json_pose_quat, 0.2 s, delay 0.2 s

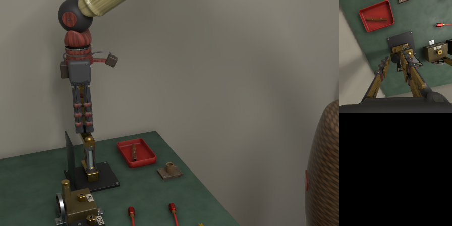R 786 27 157, -1 0 -100, -36 93 0, 34. Camera 369 988 654, 18 -89 -42, -98 -20 1
{"arm": {"position": [0.786, 0.027, 0.157], "rotation": [0.004, 0.185, -0.983, -0.002], "gripper": 0.034}}

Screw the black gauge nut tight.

{"arm": {"position": [0.786, 0.027, 0.158], "rotation": [0.002, 0.588, -0.809, 0.000]}}
